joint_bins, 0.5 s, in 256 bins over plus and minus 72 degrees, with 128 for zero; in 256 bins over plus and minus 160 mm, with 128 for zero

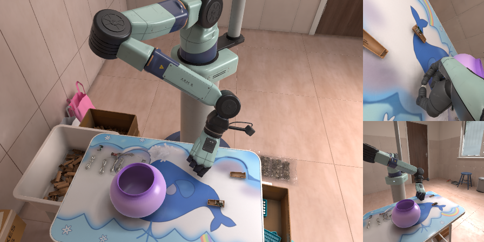R joints -10 82 63 119 -130 82 93, 289 351 10, 15 -29 -94, 77 63 -7, 0, tips 17 34 107, 19 54 108, 7 44 67, -10 41 60, -22 40 54. Camera 649 739 802, -40 -54 -74, -81 59 1

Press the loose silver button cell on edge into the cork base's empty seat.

94 129 112 104 136 153 104 1 128 128 128 128 128 128 128 128 128 128 128 128 128 129 128
